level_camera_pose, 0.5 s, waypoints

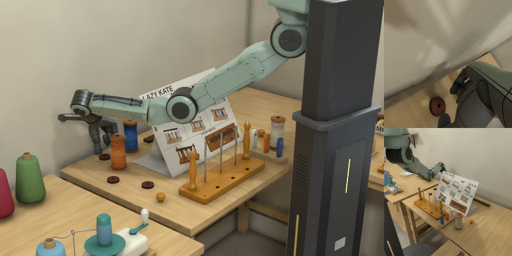R -309 978 2080, 15 99 -3, 26 -1 97, 28, tips 22 23 129, 22 89 131, 8 52 90, -13 48 80. Base. Camera 1013, 0 39 92, 100 -1 0
R423744770515599497526499597028t500500500i500500500m500500500r500500500 B500500500

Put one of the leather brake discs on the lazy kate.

R423754771514599496527500596029
